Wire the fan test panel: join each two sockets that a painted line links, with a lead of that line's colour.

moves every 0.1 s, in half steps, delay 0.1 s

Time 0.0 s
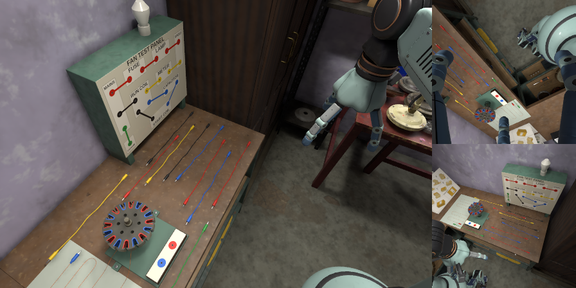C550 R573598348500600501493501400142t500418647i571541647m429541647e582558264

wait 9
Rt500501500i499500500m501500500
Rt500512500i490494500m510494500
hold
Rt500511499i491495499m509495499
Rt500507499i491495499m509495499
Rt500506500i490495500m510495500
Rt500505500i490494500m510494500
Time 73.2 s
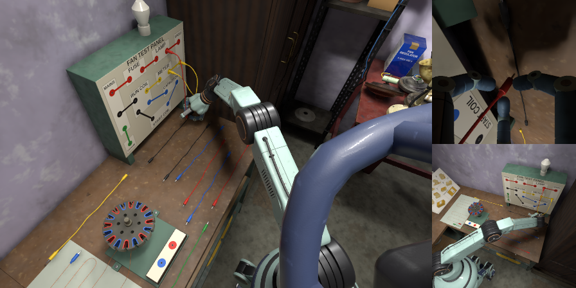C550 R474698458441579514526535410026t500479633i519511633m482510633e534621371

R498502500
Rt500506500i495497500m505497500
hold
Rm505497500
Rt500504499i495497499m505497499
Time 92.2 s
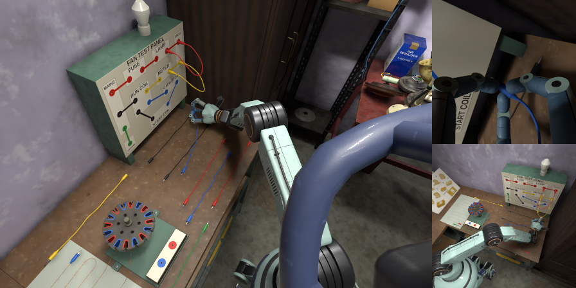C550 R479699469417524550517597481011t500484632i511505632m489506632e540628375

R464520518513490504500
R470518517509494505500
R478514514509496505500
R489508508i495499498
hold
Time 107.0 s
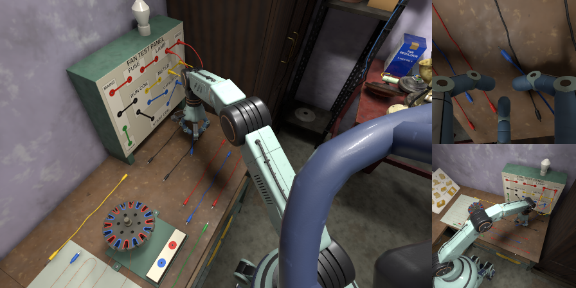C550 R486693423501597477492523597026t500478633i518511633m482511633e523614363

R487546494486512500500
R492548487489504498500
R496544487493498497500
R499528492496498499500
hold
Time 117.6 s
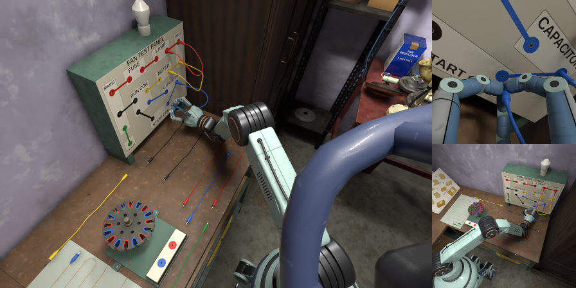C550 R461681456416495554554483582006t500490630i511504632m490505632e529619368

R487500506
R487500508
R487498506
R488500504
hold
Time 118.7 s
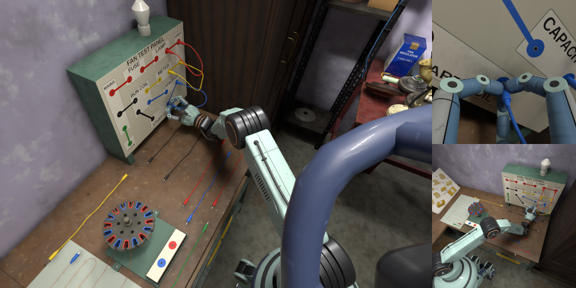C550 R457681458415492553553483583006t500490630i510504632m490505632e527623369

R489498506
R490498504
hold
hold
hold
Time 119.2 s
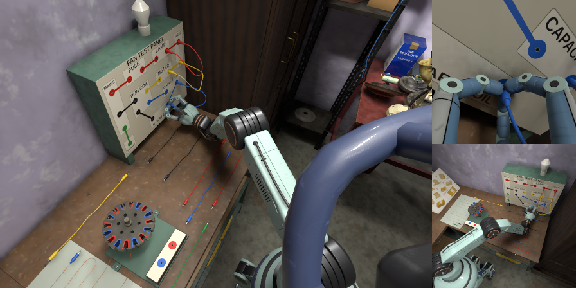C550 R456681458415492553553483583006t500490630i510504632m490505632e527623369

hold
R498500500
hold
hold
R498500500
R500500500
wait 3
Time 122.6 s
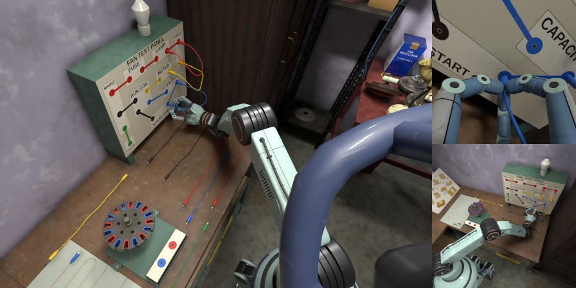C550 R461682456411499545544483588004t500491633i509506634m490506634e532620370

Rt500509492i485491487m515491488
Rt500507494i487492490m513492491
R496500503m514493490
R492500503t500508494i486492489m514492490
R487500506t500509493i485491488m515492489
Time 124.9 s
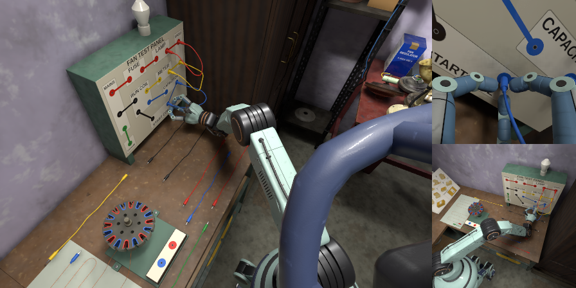C550 R460682456411499545544483588021t500482632i516509632m484509632e531620370

R511500490498502498500t500497500i503502500m497501500
R527500477491504495500
R540500461485506494500i502501500
R546502446483506493500m499501500
R551502441484504488500
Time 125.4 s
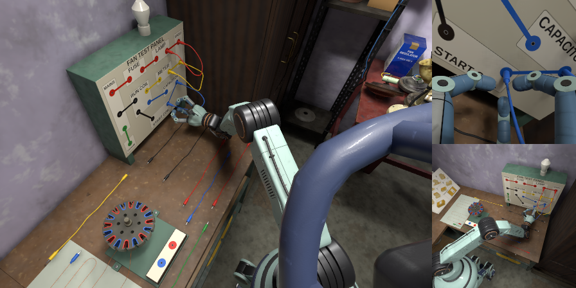C550 R467682450412506548547488587027t500479633i518511632m481510633e533610366

R560500444485502482500
R565498451495496468500
R560496460506488450500
R553496465514480439500
R545498464518476436500
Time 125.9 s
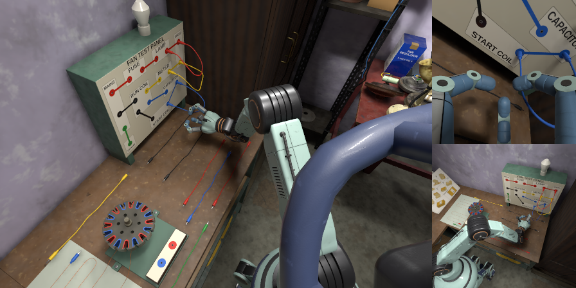C550 R483683437417533545540478589027t500479633i518511632m481511633e541591356

R531500465521472440500
R514500463523468442500
R498502464525464445500
R484504466524460451500
R473504472527456453500
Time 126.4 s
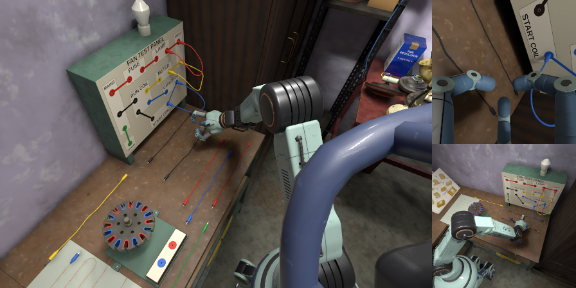C550 R488684427432564536494447585027t500479633i518511632m481511633e540581345

R468504477529454457500
R466506479528454461500
R465504481528452463500
R463504482529450465500
R463504482527446467500
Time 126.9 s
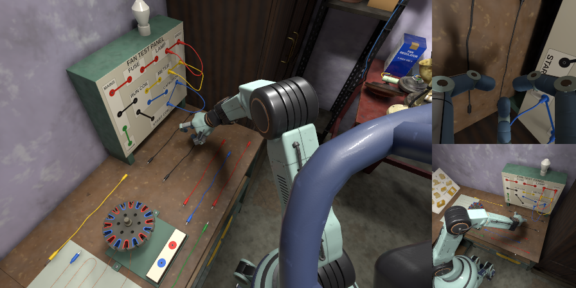C550 R480686421446579529440440553027t500479633i518511632m481511633e534580340

R465506481525446469500
R465506481523444470500
R464506480522444472500
R464504480520442472500
R463504482520442472500
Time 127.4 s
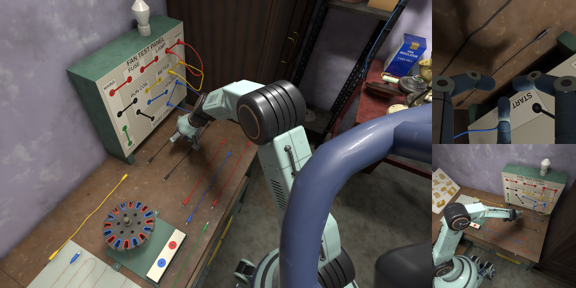C550 R470687415456587523411455499027t500479633i518511632m481511633e528581339

R463506482518442473500
R462506480516442471500
R462506480515442469500
R460506480515442469500
R460508478513442467500
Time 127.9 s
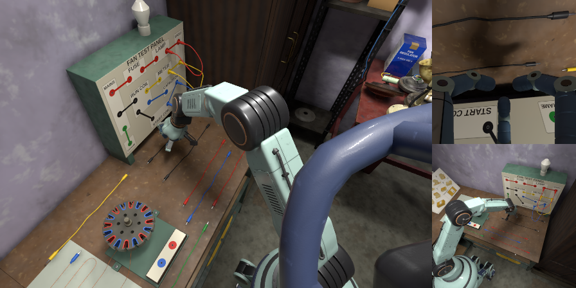C550 R460689410471594517418485445027t500479633i518511632m481511633e520586338

R458506479513442466500
R456508477515444465500
R451512476516446463500
R449518476516448463500
R452528479513456469500
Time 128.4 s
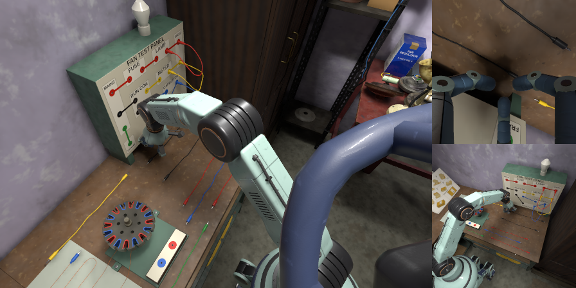C550 R448692404494598521459517411027t500479633i518511632m481511633e507595336

R459540484509470478500
R472550492504484485500
R488554502499496492500
R497542507
R501518506
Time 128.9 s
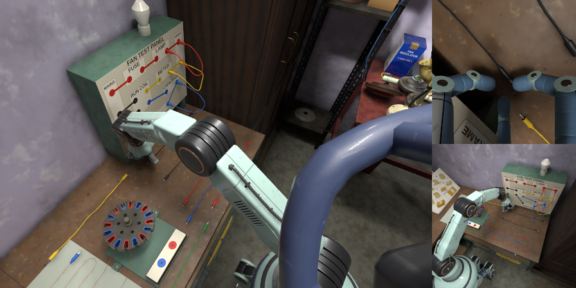C550 R441703402505597525480526405027t500479633i518511632m481511633e499606337

hold
hold
R500502500
R501514506500498500500
R502528510
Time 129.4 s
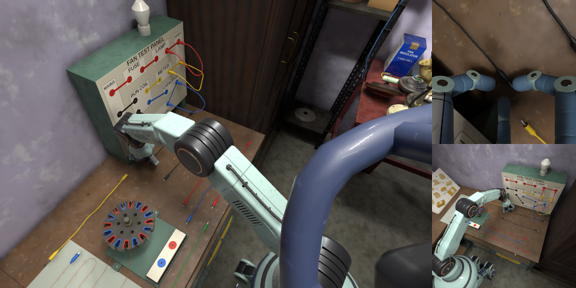C550 R441705402505597525480526406027t500479633i518511632m481511633e499607338

R502536512500498500500
R502534512
R501528508
R500520502
hold
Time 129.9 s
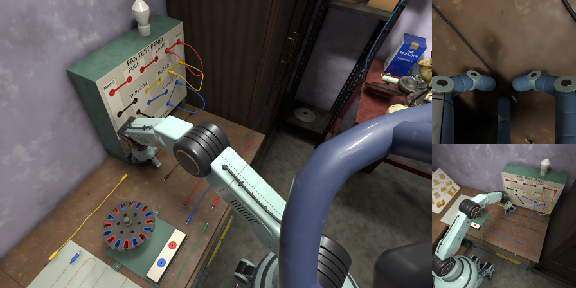C550 R442713405505597525481526405027t500479633i518511632m481511633e497612340

hold
R500504500t500505500i496498500m504498500
hold
Rt500505500m504498501
R500502500t500504500i496498501m504498501
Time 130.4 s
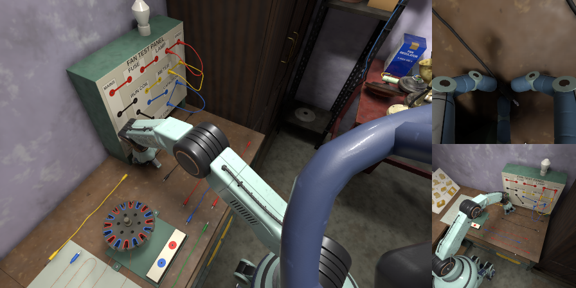C550 R442714405505597525481526405019t500483633i515509632m484509632e497612340

Rt500504500m504498501
Rt500504500i496498501m504498501
Rt500502500i496498500m504498500
Rt500501499i498499499m502499499
Rt500504498i495497497m505498497
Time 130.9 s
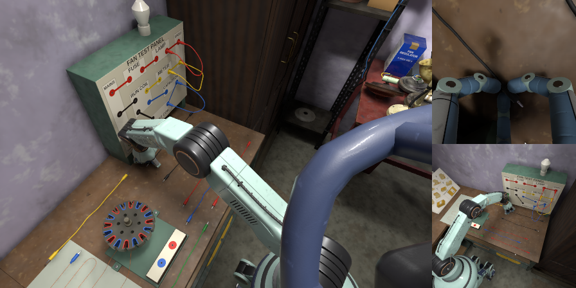C550 R442714405505597525481526405011t500486633i512507633m489506633e497612340

Rt500504497i495497496m505498496
Rm505498497
Ri495497497
hold
hold
hold
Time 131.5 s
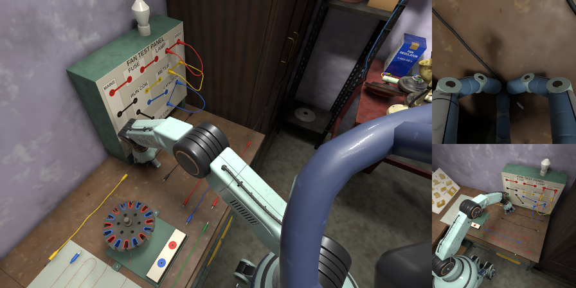C550 R442714405505597525481526405009t500487633i512506632m489505632e497612340

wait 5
R504498485
R506494473
R507490466
R506490465
R507496458
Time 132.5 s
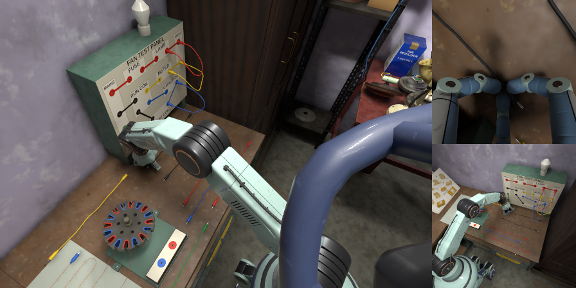C550 R443713399504597526481526405009t500487633i512506632m489504632e498607337

R508502452
R508504450
R508504450
R508504448
R508504452
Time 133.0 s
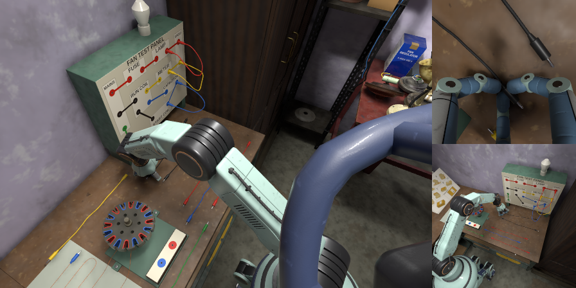C550 R445713386504597526481526405009t500487633i512506632m489504632e499600330

R505502471
R502502489
hold
hold
R500500502
R500498502t500501499i498499499m501501499
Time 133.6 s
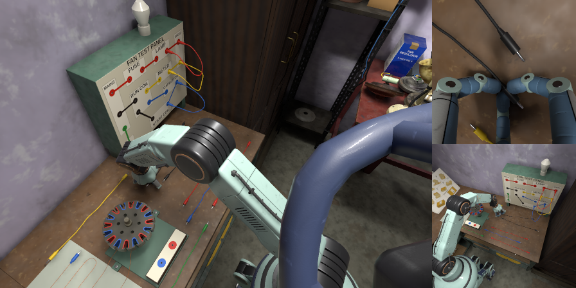C550 R446714381505597525481526405009t500487633i512506632m489504632e499598328

R500486502t500496499i503502500m496504500
R500474500t500492500i506504500m493506501
R500470500i507504500m493506501
R500470500
R500470500m497501500
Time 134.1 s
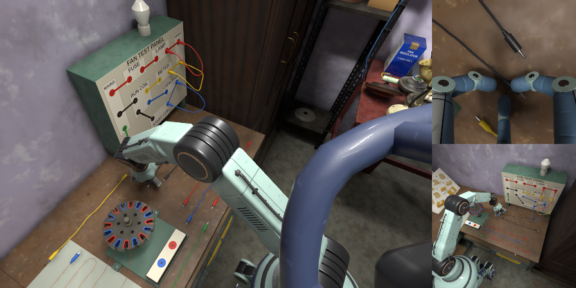C550 R446708381505597525481526405025t500479633i518510632m482511633e501595327

R500472500i501500500m499500500
R500484500500498498500
R500494500
hold
hold
R491468495502504502500
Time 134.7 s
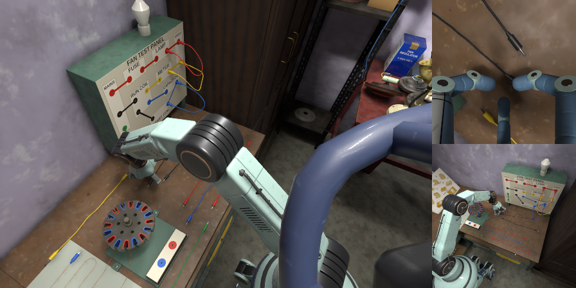C550 R446704381505597525482526405027t500479633i519510632m481511633e502593326

R480438489505508503500
R453442485506512501500
R426466484506516497500
R415486488506516497500
R421500491506516497500
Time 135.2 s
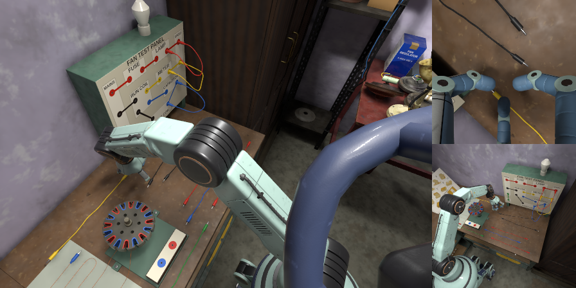C550 R434692377508595529472530409027t500479633i519510632m481511633e497597323

R430510493506516499500
R437518496506516501500
R450530502506514501500
R465540508506512499500
R484546513502508498500
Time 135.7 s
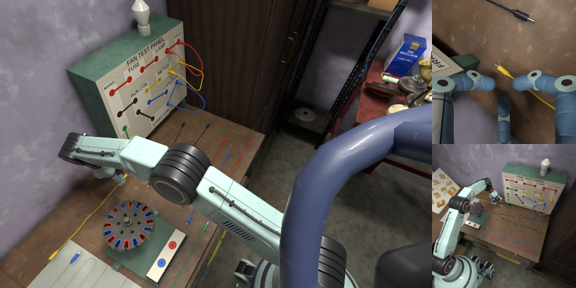C550 R418697377513594532460535415027t500479633i519510632m481511633e485617323

R498546514500506498500
R504528510
hold
hold
R505514507500498500500
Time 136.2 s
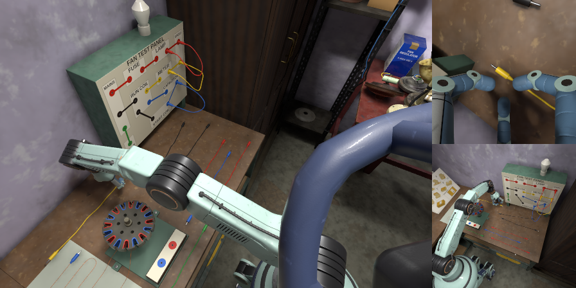C550 R417704379516593532457536417027t500479633i519510632m481511633e483623324

R509530515500496500500
R511536516500496498500
R509532517502496500500
R506526509
R502520502
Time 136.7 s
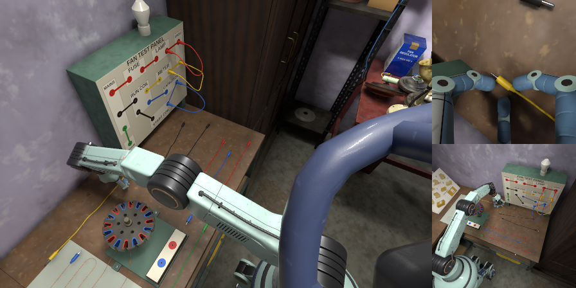C550 R419712383515593533460536416027t500479633i519510632m481511633e483625326

R500512500
hold
Rt500505500i496499501m504498501
hold
Rt500505500i496499501
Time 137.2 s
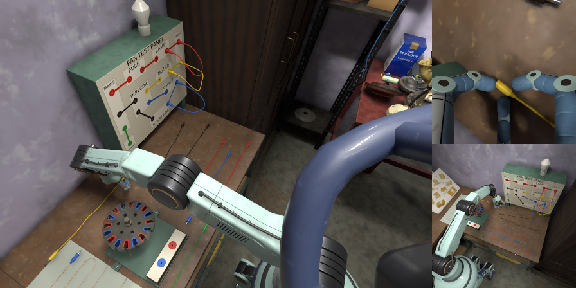C550 R419713382515593533460536416021t500482633i517509632m484509632e483626326

Rt500499500i496498500m504498500
Ri496498500m505498500
Ri496498500
Ri496498500m504498500
Rt500501500i499500500m501500500
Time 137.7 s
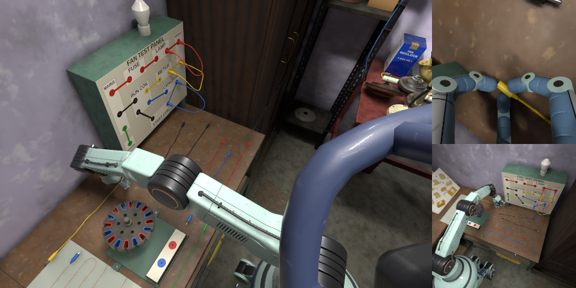C550 R419713382515593533460536416014t500481633i512506632m489506633e483626326

Rt500503499i497499498m503499498
Rt500504498i496499497m504499497
Rt500504498m505498497
hold
Ri496498498
hold
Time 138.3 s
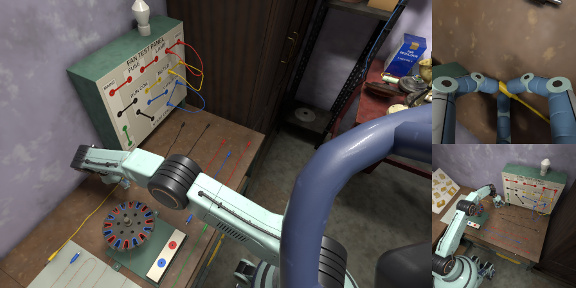C550 R419714383515593533460536416012t500484631i512506632m489505632e483626327

Rt500502500
R500498500
R500484500
R500466500500500502500
R504450501501498504500
